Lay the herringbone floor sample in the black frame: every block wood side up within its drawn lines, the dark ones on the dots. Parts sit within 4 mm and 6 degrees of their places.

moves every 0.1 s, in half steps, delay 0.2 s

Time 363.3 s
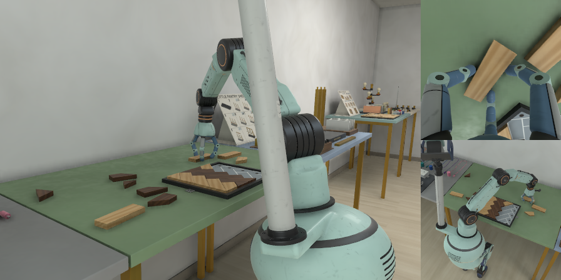C510 R493579602497600503580504440061t500460646i533519646m467519646e518479526

Rt500499500i496497500m504497500
Rt500499500i496497500m499500500
Ri496497500m499500500
Ri500499500m501499500
Rt500505499i496497499m506496499
Rt500509498i493495497m511494497
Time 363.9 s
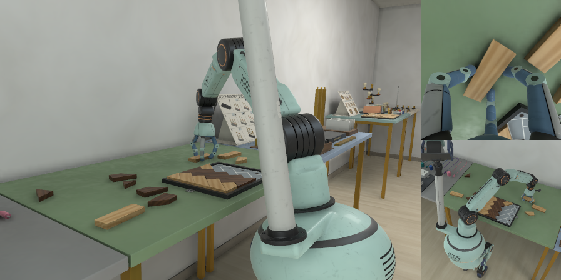C510 R493579602497600503580504440055t500461647i528516647m470518647e518479526

R500498500t500511497i489493496m512493496
R500488500m508494497
R500476498t500512497i493493497m505493498
R503466492500496500500t500511498i496492498m502493499
R508464481500490502500i498492499m502492499
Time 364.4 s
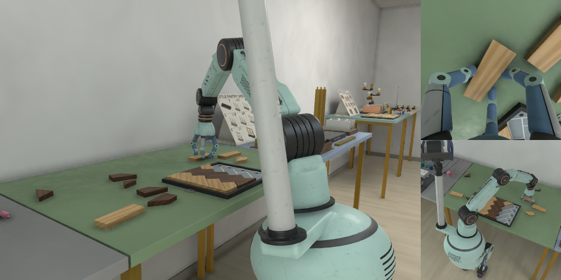C510 R493579602497600503580504440045t500463646i523515645m478516645e518478525

R519472452498478504500
R530486422499466508500i494494497m506494497
R539494397499454512500
R544498385500448514500
R546500380501446514500
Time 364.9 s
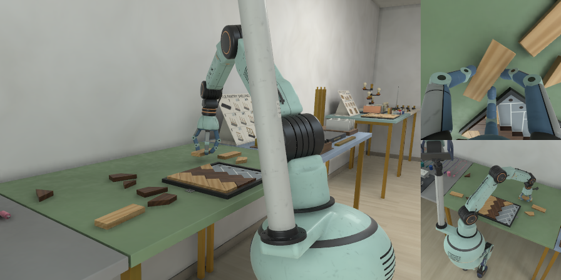C510 R497571591493600502588507453044t500462647i521515646m478515646e521468517

R548500380504446516500
R543502391504450518500
R535504410504460516500
R524506441501474512500
R513506470501486508500
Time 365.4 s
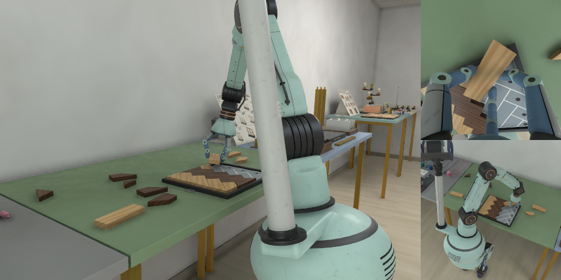C510 R508571560478598499598522500043t500463647i520515645m480515645e530452497

hold
R500500498
hold
hold
hold
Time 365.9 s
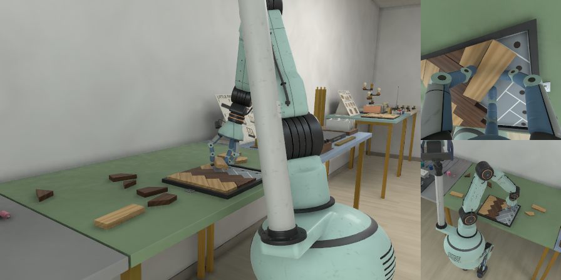C510 R511572551472596497595528513043t500463647i520515645m480515645e532450493

R500502502498500500500
R500504502496498502500
R500506500
R500508500
R500512500
R500514500
